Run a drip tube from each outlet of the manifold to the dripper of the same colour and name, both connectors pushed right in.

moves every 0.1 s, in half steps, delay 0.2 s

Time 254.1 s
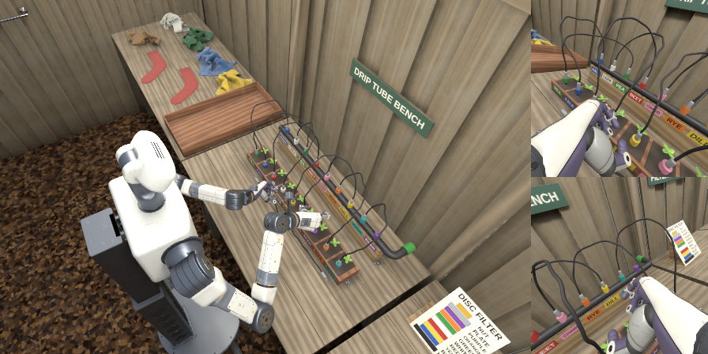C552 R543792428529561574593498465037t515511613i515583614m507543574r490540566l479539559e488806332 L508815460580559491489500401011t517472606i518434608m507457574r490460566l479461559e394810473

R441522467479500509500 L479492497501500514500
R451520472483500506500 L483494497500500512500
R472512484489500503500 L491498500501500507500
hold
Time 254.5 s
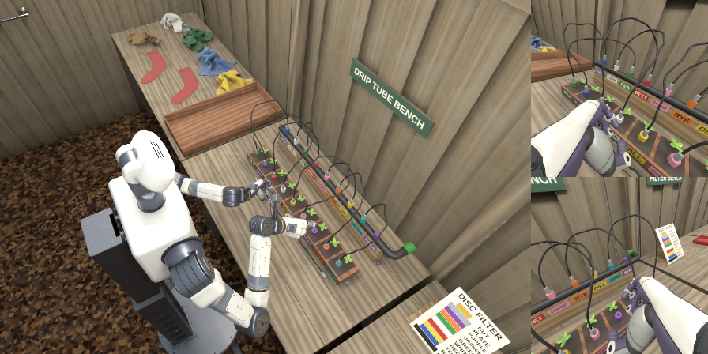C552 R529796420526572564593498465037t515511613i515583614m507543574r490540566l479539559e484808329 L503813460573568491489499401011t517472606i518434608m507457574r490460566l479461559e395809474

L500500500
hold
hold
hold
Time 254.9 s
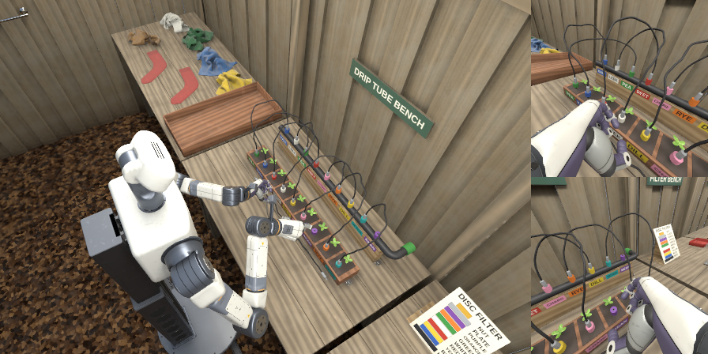C552 R527797419525574562593497465037t515511613i515583614m507543574r490540566l479539559e483808328 L502813460572569491489499401011t517472606i518434608m507457574r490460566l479461559e395809474

R513520477493506505500t501504496i501494493 L486512524501498510500e493492517
R526542455487512511500t502512493i502488493 L472524549501494519500e483486530
R535560437481518512500t502511494i502489495 L459532569501492526500e476482535
R539564430479520513500t501509497i501491499 L453536575500490528500e472482533
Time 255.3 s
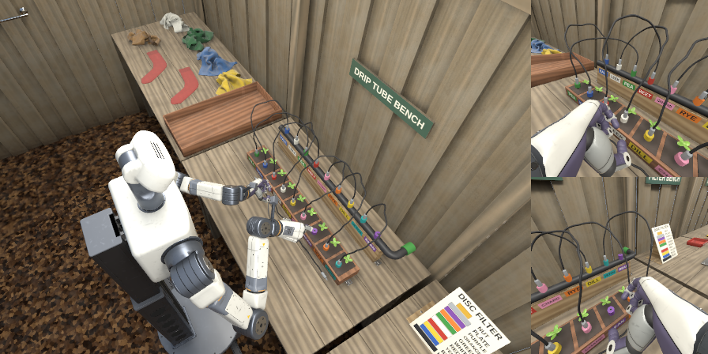C552 R529800416525577559593498462033t515514611i516579611m507543574r490540566l479539559e483808328 L500815463569572493490499400011t517472606i518434608m507457574r490460566l479461559e395809475

R540568426478520515500t501508499 L451536578501490531500e474480534
R541568427478520515500t500505500 L453536579501490531500e477478533
R542568425478522515500t500502498i501494497m500500499r500500499 L453538579503490531500e480478532
R541568427478522515500t500499500i500498500m499500500r500500499 L454538577501490531500e481478530
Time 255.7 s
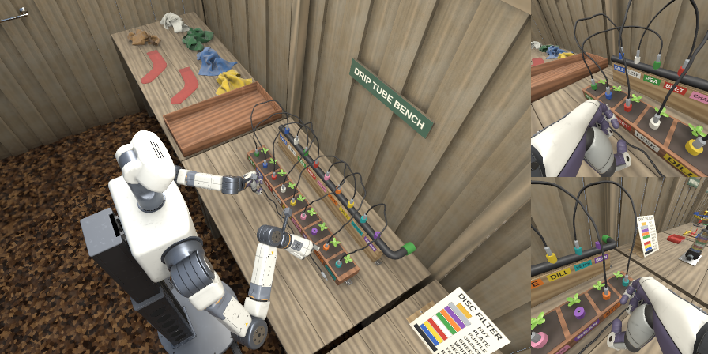C552 R537814401524587544587501450015t517526606i517568608m507543574r490540566l479539559e482807320 L490822478553585497497498400011t517472606i518434608m507457574r490460566l479461559e389805482

R537562434479520513500t500501500r500500499 L458534570500490528500
R535554442482516511500t501508498i501492497m500500499r500500499l500500499 L463530562501492523500
R528544451486514508500t500501500i500500501m500500501r500500501l500500501 L470524549503494520500
R521534463489510507500t500499501m500500501r500500501l500500501e508494493 L477520537500496516500
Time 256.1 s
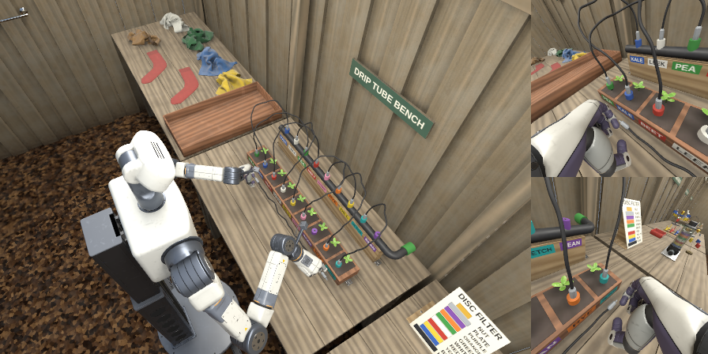C552 R545828386520594527578501438012t517528606i517565608m506543574r490540566l479539559e482806316 L480830494535594500504499400011t517472606i518434608m507457574r490460566l479461559e385800488

R512518479493506505500i499504502 L487510523
Ri500502500 L495504509501498503500
R500500500
hold
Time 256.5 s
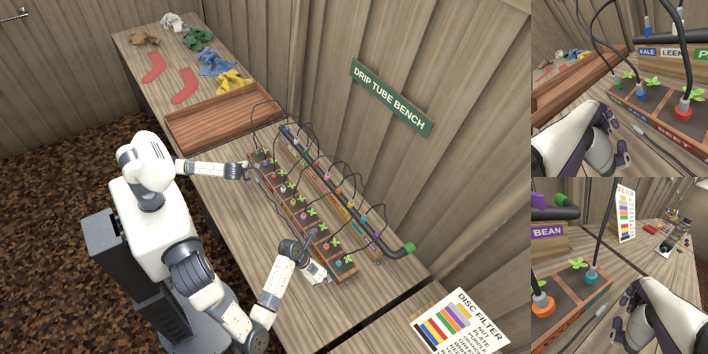C552 R548834379517597519574500433010t517529606i517565608m506543575r490540566l479539560e483805314 L475833501526597501507499400011t517472606i518434608m507457574r490460566l479461559e383798491

hold
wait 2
L501500498
hold
hold
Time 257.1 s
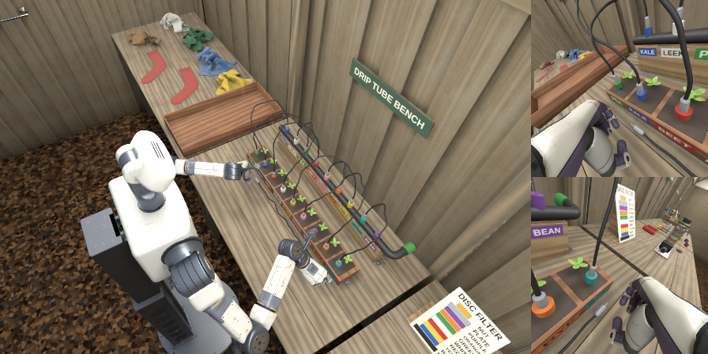C552 R548834379517597519574500433011t517529606i518566608m506543575r490540566l479539560e483805314 L475833500526597502507500400011t517472606i518434608m507457574r490460566l479461559e383798491

hold
R511514518 L522514501500494500500
R521528537 L547528502500488500500
R526540547 L565538502499484502500e575520473
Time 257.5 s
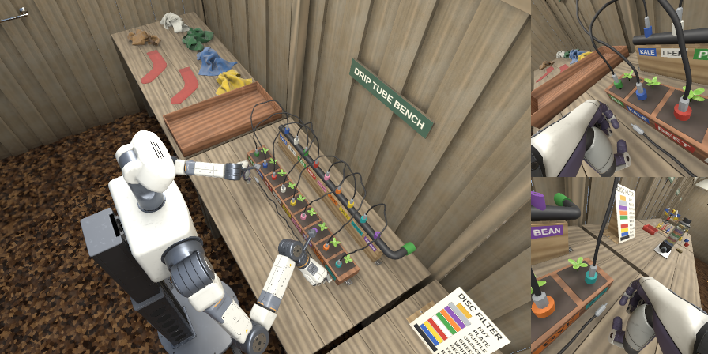C552 R549834379517597519574500433011t517529606i518566608m506543575r490540566l479539560e483805314 L476834500526596502507500400011t517472606i518434608m507457574r490460566l479461559e383799491

R526544547 L564542504500482500500e572516474
R516544532 L543544501500488500500
R506540515 L519544499500494500500
R499532502 L504534500
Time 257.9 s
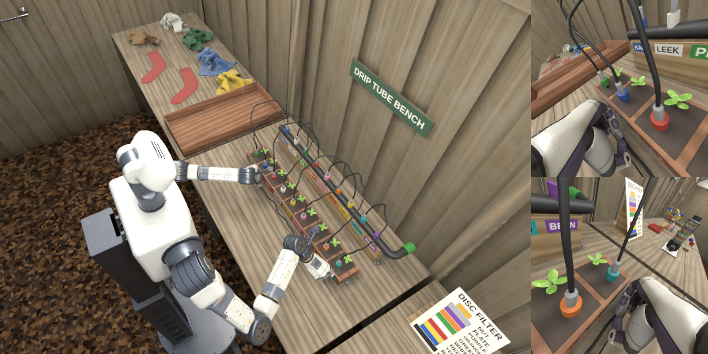C552 R554842388517597519574500433011t517528606i518566608m506543575r490540566l479539560e485806323 L488842501525597505519500402011t517472606i518434608m507457574r490460566l479461559e396802486

R497526498 L498526499
R486516492 L488514493
R476506486 L474506485
R468500480e484500471 L467500481
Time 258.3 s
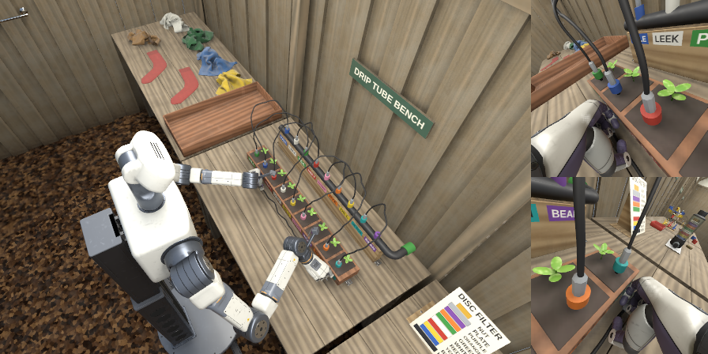C552 R554848389517597519574500433011t517529606i518566608m506543575r490540566l479539560e483807325 L489848501525597505520500402011t517472606i518434608m507457574r490460566l479461559e399804483

R464500478e484500471 L465500480
R466502479e482500471 L467500481
R470500483 L470498483
R483480490 L483480490
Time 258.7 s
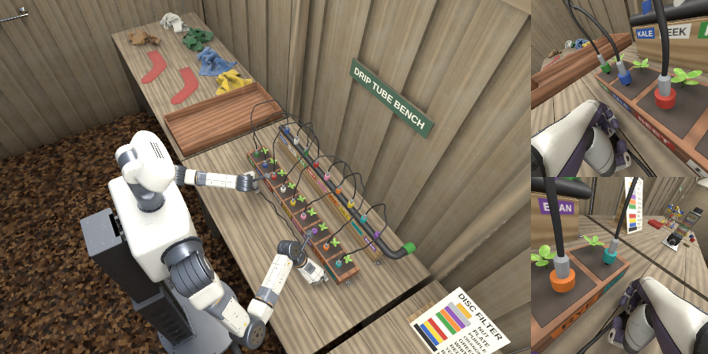C552 R547849385517597519574500433011t518529606i518566608m506543575r490540566l479539560e480808320 L482849497525597505520500402011t518472606i518434608m507457574r490460566l479461559e394805482

R497462498498498499500 L497462498502502501500
R504456500494492499500 L504454505504508505500e508486523
R507462499488484500500 L503462506506518510500
R505476498483474502500 L500478504507524516500
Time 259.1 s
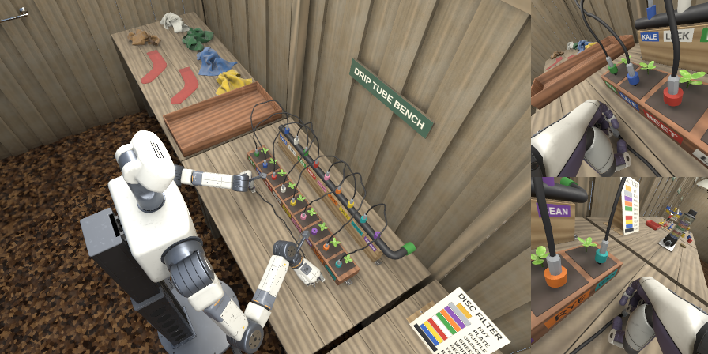C552 R544844383517597519575499434011t517529606i518566608m506543575r490540566l479539560e478808317 L480843495525597506519501402011t517472606i518434608m507457574r490460566l479461559e390805482

R502488497478470502500 L498490503508530518500
R502494497477468501500 L495494504511532522500
R503494495478468502500 L497494505511532520500
R502496497478466502500e526476478 L498496503510532519500
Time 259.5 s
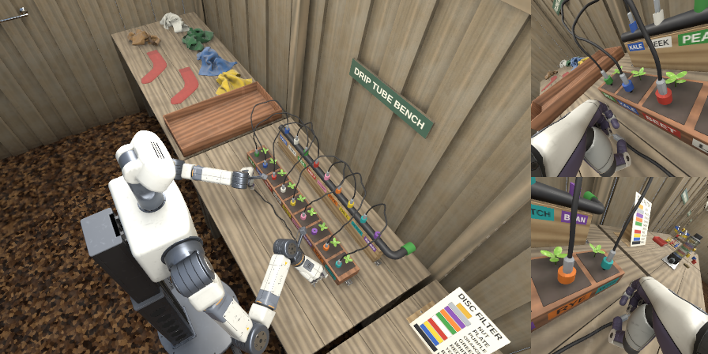C552 R545839382514599509586492449011t517529606i518566608m506543575r490540566l479539560e483805315 L479839496515599507500507400011t517472606i518434608m507457574r490460566l479461559e391801488

R502496497478468502500 L498496503510532519500
R500496496478468502500 L496496502510532519500
R500494496478468502500 L496496502510532519500
R501494494478468502500 L495496504510534519500
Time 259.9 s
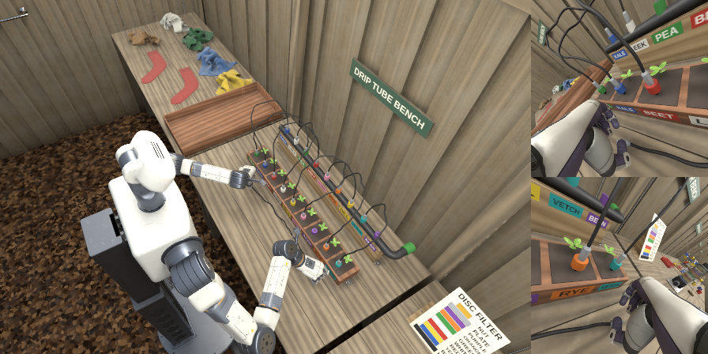C552 R545838381513599496595487472011t517529606i518566608m506543575r490540566l479539560e488800311 L478838498503599513476513404011t517472606i518434608m507457574r490460566l479461559e391797493

R500496496478468502500 L495496504510532519500e497476526
R500496496478468502500 L496496502510532519500
R500496496477466501500 L496494502511532520500
R501496494477466501500 L496496502511532520500
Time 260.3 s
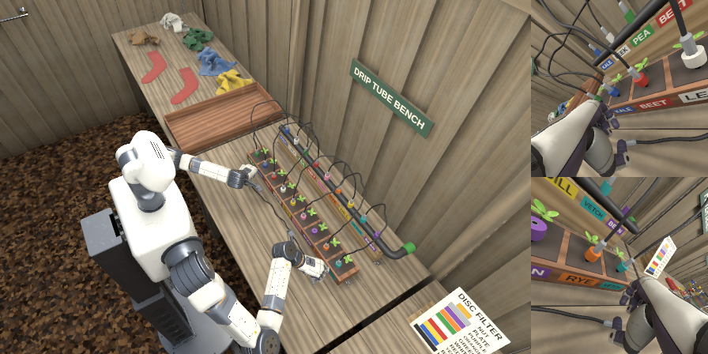C552 R545837380514598483599485497011t517528606i518566608m506543575r490540566l479539560e492797308 L477837499493598521452515413011t517472606i518434608m507457574r490460566l479461559e390793497

R500496496478468502500 L496496502510532519500
R500496496478468502500 L495496502510532519500
R500496496478468502500 L495496502510532519500
R498498495481472501500e515476486 L495498502509530517500
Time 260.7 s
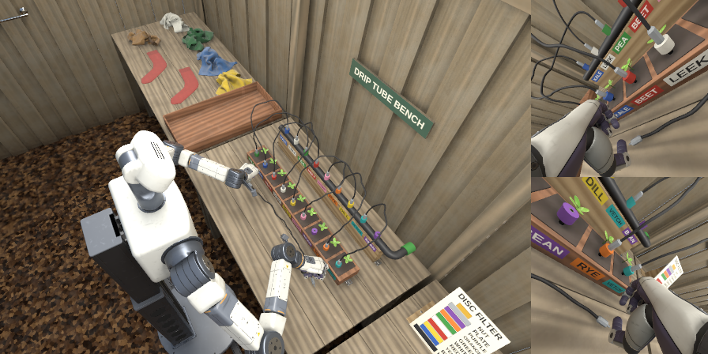C552 R545836378519594471597488523011t517528606i518566608m506543575r490540566l479539560e495792304 L476836499485594531431512428011t517472606i518434608m507457574r490460566l479461559e390789501

R500498496484474500500 L496498502507526516500
R500498496486478501500 L496498502507520513500
R499498497488484500500 L497498501506516510500
R498498499495492502500
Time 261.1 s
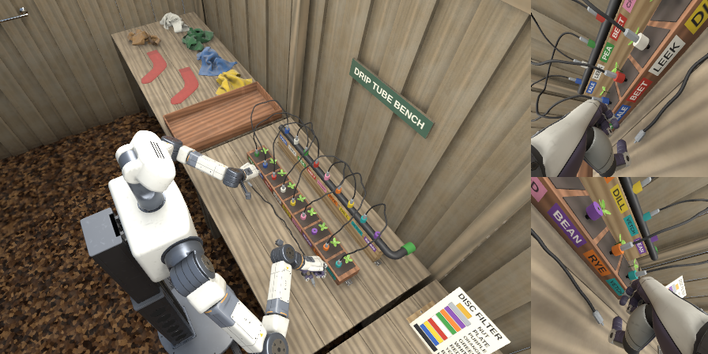C552 R546835377525590463590493544011t517528606i518566608m506543575r490540566l479539560e498788302 L474835500481590540417507444011t517472606i518434608m507457574r490460566l479461559e389785504

R500500500 L499500502501504503500
R501500498500500500500
hold
hold
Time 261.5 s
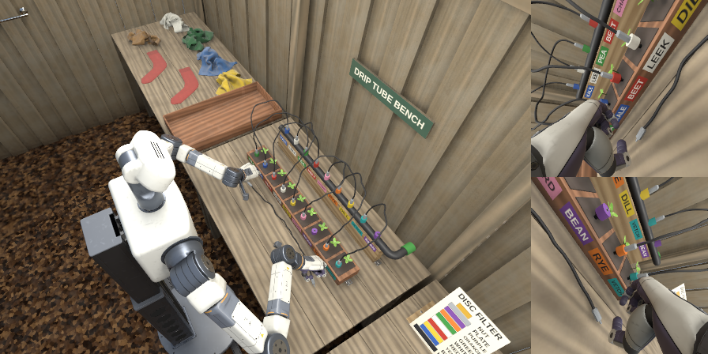C552 R546835376527588461587495549011t517528606i518566608m506543575r490540566l479539560e499786301 L474835501480588543414505449011t517472606i518434608m507457574r490460566l479461559e388784505

R497516501500510500500 L504516498498490499500
R495530502500522500500 L505532496500482500500
R495538502500528500500 L506542494500480500500e525526480
R496538502500530500500 L503544495500482500500
